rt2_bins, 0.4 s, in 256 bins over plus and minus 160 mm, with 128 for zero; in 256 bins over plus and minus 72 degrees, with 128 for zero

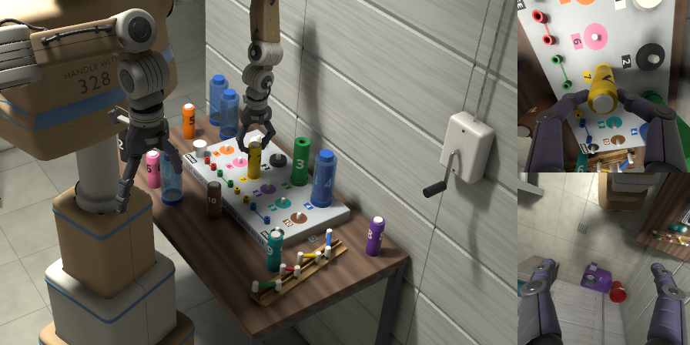R 367 -182 546, 0 0 -100, 0 100 0, 126, tips 0 -74 146, 0 74 147. L 106 494 140, 0 0 -100, 47 88 0, 31, tips 0 23 144, 0 -24 144. Base. Camera 1145 -932 1410, -46 64 -61, 79 61 4

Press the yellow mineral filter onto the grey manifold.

0 128 126 128 128 128 128 0 128 128 128 128 128 128 128 127 126 128 128 128 224 128 128 128 128 128 128 128 128 128
